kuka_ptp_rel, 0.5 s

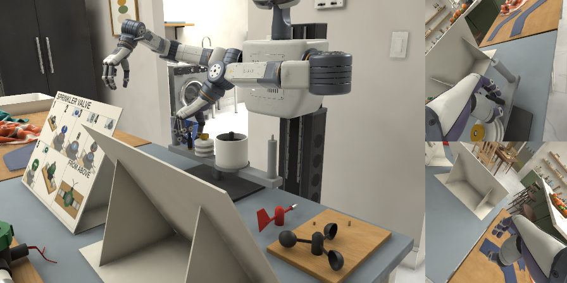R joints 124 78 -104 108 -91 72 -158, 520 -375 253, 0 0 -100, 98 18 0, 37, tips 15 21 124, 24 73 125, 7 73 125, -10 40 66, -22 39 59. L joints 94 32 -94 117 64 -61 52, 480 -11 110, 0 -1 -100, -74 67 0, 22, tips 15 -28 124, 23 -65 125, 6 -65 125, -10 -40 66, -21 -39 59. Torso joints 606. Camera 1124 820 417, -63 -72 -29, -74 67 -3

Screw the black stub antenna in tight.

R: PTP_REL {A1 0.07, A2 -0.06, A3 0.05, A4 0.12, A5 -0.04, A6 0.11, A7 0.17}
L: PTP_REL {A1 1.45, A2 -17.26, A3 -0.93, A4 -6.44, A5 0.49, A6 -37.53, A7 57.66}
L: GRIP(22.3)
